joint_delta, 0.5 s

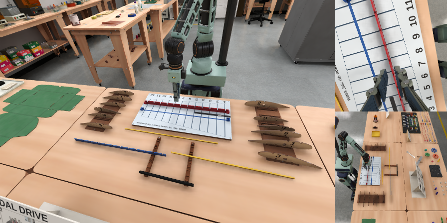R joints -24 7 -45 130 7 45 65, 348 -105 78, 0 0 -100, -100 1 0, 19. Torso joints 411. Base. Camera 1022 50 611, -70 -23 -68, -24 97 -7

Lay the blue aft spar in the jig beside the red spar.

R497496500503495499506500 B534471498
